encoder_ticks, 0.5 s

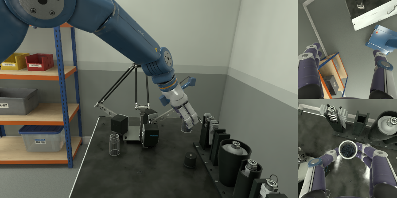R joints 148 34 88 -58 -32 135, 661 -483 174, 48 -24 -84, -46 -89 -1, 32, tips 0 -24 145, 12 25 147, -12 25 147. L joints 172 5 73 4 -82 18, 548 230 463, 27 -15 -95, -91 -36 -20, 126, tips 0 75 145, 12 -74 147, -12 -74 147. Torso joints 742. Camera 110 -767 460, 73 60 -34, 65 -76 5
3737,2430,3045,1387,1684,3581,32,0,-24,145,12,25,147,-12,25,147,4003,2108,2879,2093,1115,2258,126,0,75,145,12,-74,147,-12,-74,147,742

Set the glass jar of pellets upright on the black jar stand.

3628,2448,3013,1301,1742,3692,17,0,-9,140,12,12,143,-12,12,143,4004,2108,2880,2093,1115,2258,126,0,75,145,12,-74,147,-12,-74,147,742
